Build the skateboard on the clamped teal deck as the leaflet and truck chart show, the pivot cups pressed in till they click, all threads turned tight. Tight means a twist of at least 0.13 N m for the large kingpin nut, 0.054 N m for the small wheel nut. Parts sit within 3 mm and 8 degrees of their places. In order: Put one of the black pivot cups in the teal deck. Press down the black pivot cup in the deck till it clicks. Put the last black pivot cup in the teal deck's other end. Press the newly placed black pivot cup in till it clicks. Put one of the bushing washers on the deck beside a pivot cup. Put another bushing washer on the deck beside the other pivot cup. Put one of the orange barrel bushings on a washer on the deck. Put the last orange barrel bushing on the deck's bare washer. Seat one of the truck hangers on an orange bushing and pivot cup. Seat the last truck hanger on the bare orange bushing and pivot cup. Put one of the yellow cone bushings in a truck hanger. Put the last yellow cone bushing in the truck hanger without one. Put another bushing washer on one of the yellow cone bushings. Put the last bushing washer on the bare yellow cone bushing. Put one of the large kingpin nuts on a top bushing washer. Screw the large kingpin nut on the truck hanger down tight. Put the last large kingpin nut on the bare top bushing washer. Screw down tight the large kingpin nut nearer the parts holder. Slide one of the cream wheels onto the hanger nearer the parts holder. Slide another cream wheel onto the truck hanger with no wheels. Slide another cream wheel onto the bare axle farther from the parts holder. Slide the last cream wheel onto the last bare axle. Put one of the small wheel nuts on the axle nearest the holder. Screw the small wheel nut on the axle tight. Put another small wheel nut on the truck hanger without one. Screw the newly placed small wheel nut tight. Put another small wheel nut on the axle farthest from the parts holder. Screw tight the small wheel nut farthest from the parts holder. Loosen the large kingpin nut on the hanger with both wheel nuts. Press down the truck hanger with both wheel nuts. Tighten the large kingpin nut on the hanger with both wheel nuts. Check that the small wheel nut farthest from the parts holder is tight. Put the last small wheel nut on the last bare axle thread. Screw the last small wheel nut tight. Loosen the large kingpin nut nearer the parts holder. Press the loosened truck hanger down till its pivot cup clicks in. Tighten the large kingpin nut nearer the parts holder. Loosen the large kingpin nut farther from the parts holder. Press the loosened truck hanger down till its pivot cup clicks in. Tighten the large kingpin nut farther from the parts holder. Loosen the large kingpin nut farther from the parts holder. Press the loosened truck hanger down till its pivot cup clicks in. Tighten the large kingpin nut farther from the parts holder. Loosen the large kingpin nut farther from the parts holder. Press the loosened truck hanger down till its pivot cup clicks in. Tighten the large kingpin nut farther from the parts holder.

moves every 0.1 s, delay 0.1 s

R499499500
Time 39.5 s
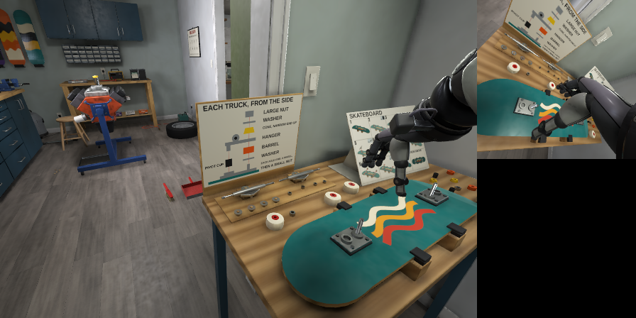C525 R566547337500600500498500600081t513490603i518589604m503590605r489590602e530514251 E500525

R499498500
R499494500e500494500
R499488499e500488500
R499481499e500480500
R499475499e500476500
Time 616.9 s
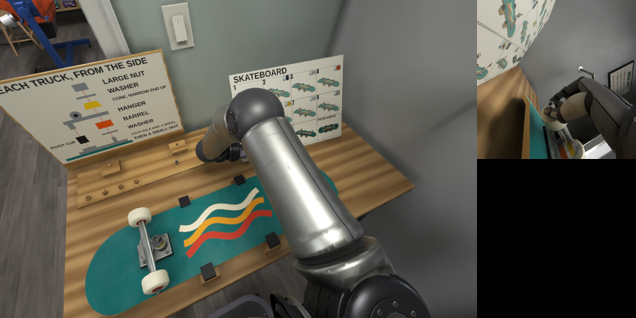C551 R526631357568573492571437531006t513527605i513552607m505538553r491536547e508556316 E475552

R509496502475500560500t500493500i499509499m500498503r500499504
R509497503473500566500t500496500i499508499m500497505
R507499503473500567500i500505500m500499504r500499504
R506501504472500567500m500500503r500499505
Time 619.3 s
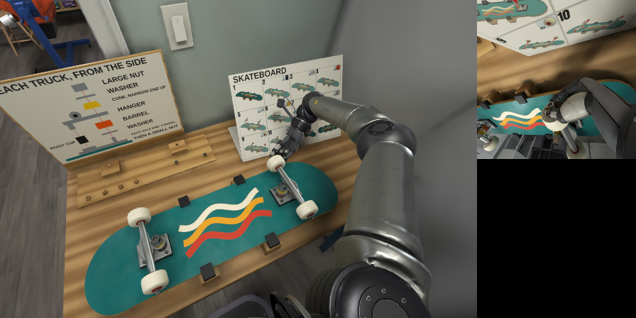C551 R528632358429518432518598507004t513526605i513549606m505536562r492534555e567572316 E475552

R498494498512500471500t501514496i502490496m500500497
R497493498516500463500
R497493498518500458500t501512497m500500497r500500498
R496493498519499457500m500500497r500500498
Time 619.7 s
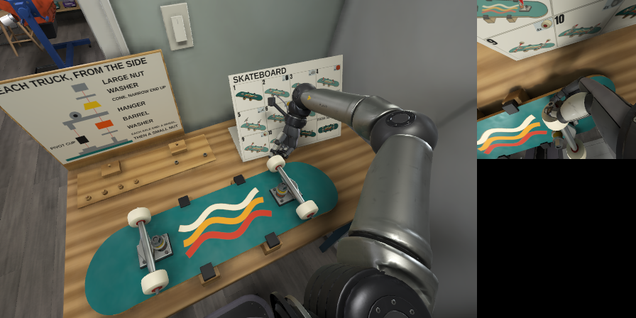C551 R528632358440548436547586519002t513529604i514549605m505536559r492534552e569565315 E475552

R495494497520499456500r500500498e476462503
R494494497520499456500e465465507
R494495496520500456500t501511496m500500497r500500498
R494496496519500456500
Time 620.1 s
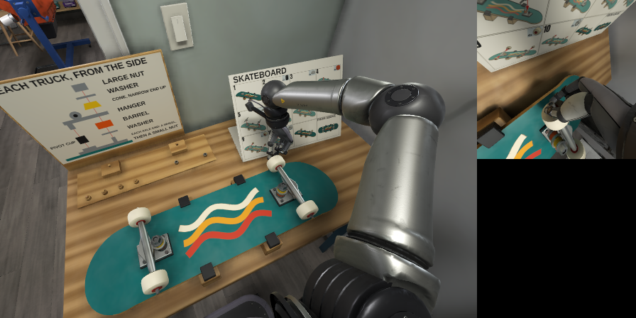C551 R527631357474583451581546535002t513529605i514550605m505536557r492534550e563553315 E475552

R494497496519500456500
R493498496519500456500m500501498r500501498
R493499496519500456500
R493500496519500456500
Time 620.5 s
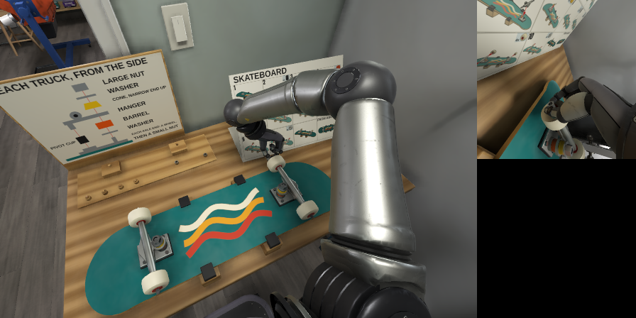C551 R527631357520593470591493540002t513529604i514550605m505537554r492534548e544546318 E475552

R494501496519500456500e424525502
R494502496519499456500r500501499e419533495
R494502496516499462500e429534490
R495501497511499476500e453525491
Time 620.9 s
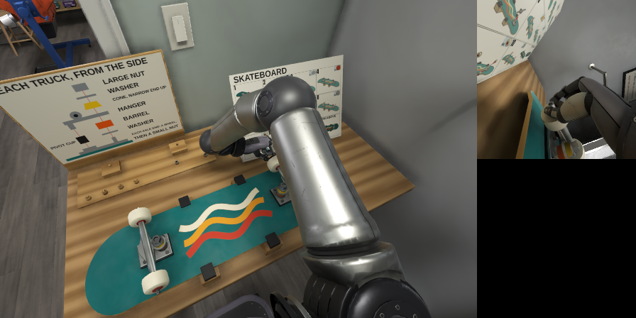C551 R527631357564576489574442533003t513528604i514549605m505538553r491535547e520553319 E475552

Re479513495
hold
hold
hold
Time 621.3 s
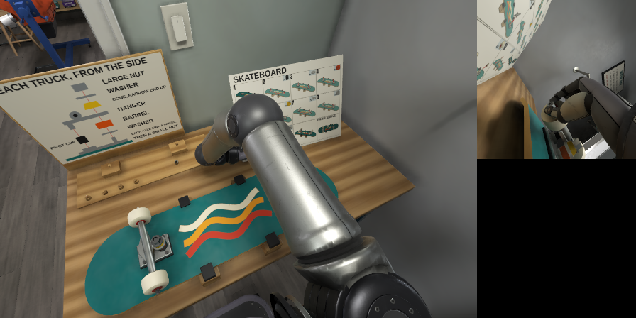C551 R526631357575566495565429529002t513529604i514550605m505538553r491536547e508559317 E475552

R499498499499500501500t501506498i501494498e498498499
R499498499499500503500t500501500i500499500e496494497
R500498499497500507500t500499500i500501500e499487496
R501497499494500514500t500497500i500503500
R505496501487501530500t500496500i500503500
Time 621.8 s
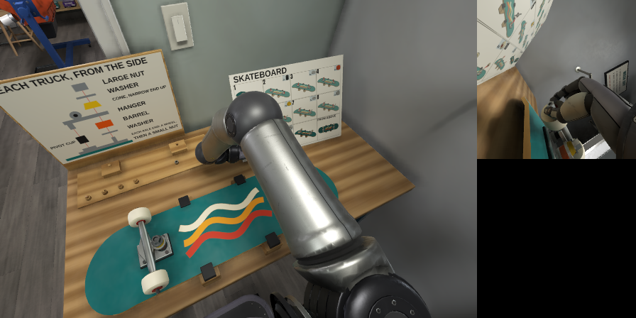C551 R526631357572570494568433530005t513528604i514551605m505538553r491536547e507557316 E475552

R507495502480501547500t500494500i500506500m500500502r500499502
R509496502475501560500i499505500m500499505r500499504
R508497502473500565500t500496500m500499506r500499504
R507499503473500567500m500499506r500499505
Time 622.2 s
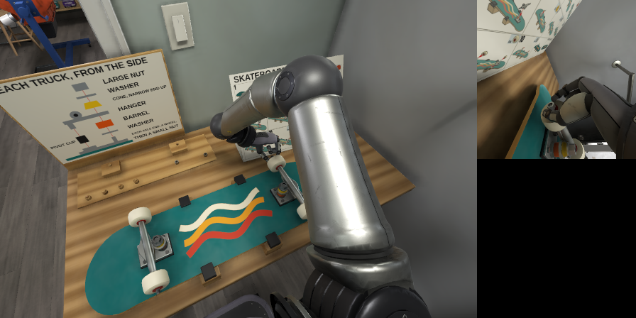C551 R528631357528592473591483539012t513522604i514557605m505537556r492535549e525544317 E475552

R506501503473500567500m500500505r500499505
R507503504473500567500m500500502
R507505503473500566500m500500502r500500503
R507507503473501565500
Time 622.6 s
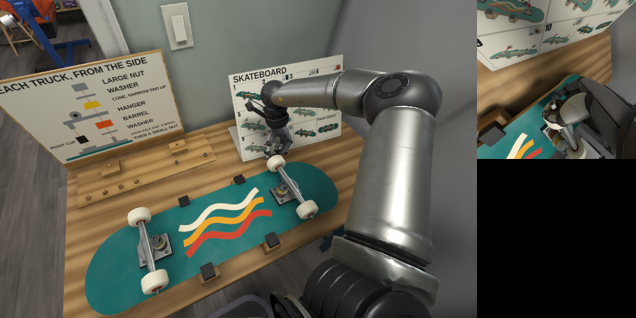C551 R527631357461574444572562531014t513521604i513558605m505536561r492534554e559548315 E475552

R506508502474501562500
R504506501481501546500
R502503500490501527500
hold
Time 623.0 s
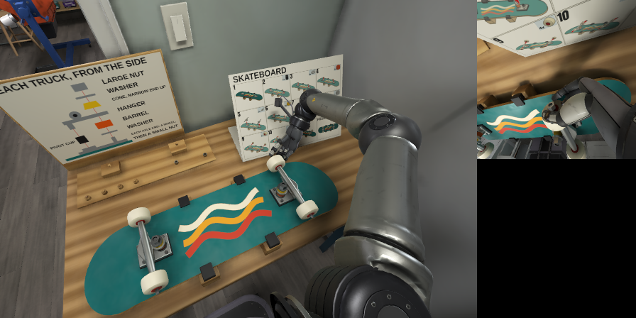C551 R528632358430520432520598508014t513521604i513558605m505536562r492534556e566568316 E475552

hold
hold
hold
hold
R500500499501500499500t500503500i500497500
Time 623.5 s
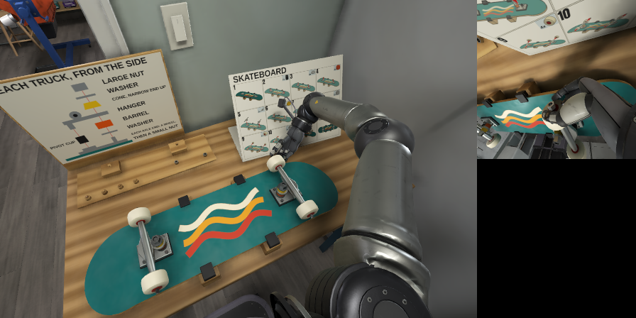C551 R528632358429515432515599506014t513521604i513558605m505536562r492534556e566571317 E475552

R500499499501500498500t500505500i500495500
hold
R499499498501500498500t500504500i500495500
R499499498501500498500t500504500i500495500
